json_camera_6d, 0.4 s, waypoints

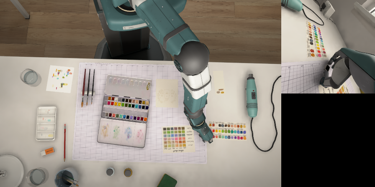R 281 192 1255, -8 26 96, 66 74 -14, 15, tips 17 26 106, 17 68 107, 6 43 74. Camera 2021, 0 -19 -98
{"arm": {"position": [0.281, 0.192, 1.255], "rotation": [0.750, -0.620, 0.230, 0.656, 0.742, -0.139], "gripper": 0.015, "thumb": [0.017, 0.026, 0.106], "index": [0.017, 0.068, 0.107], "middle": [0.006, 0.043, 0.074]}}

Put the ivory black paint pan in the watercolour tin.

{"arm": {"position": [0.281, 0.191, 1.254], "rotation": [0.777, -0.598, 0.199, 0.626, 0.766, -0.143], "gripper": 0.015, "thumb": [0.017, 0.026, 0.106], "index": [0.017, 0.068, 0.107], "middle": [0.006, 0.043, 0.074]}}
